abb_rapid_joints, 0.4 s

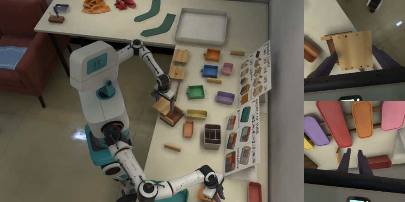R joints 108 81 -121 89 -109 66 67, 474 -610 913, 25 -32 -92, 80 60 1, 24. L joints 86 27 -95 106 85 -85 -69, 408 76 898, 0 1 -100, -52 86 0, 111. Torso joints 382. Base. Camera 90 -960 2470, 13 57 -81, 95 -31 -7
T_ROB_R: MoveAbsJ [107.9,80.6,-121.0,88.8,-108.9,65.7,67.2], vmax, fine, tool0;
T_ROB_R: g_MoveTo 23.7;
T_ROB_L: MoveAbsJ [86.3,27.1,-95.0,106.5,84.7,-84.9,-69.0], vmax, fine, tool0;
T_ROB_L: g_MoveTo 110.9;
Set_torso [382.1];
Set_base [0.0,0.0,0.0];

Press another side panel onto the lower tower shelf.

T_ROB_R: MoveAbsJ [102.4,76.4,-122.0,64.3,-99.8,51.7,47.1], vmax, fine, tool0;
T_ROB_L: MoveAbsJ [86.2,27.0,-95.1,106.4,84.5,-84.8,-69.0], vmax, fine, tool0;
T_ROB_L: g_MoveTo 97.6;
Set_torso [384.1];
Set_base [-0.2,0.0,0.0];
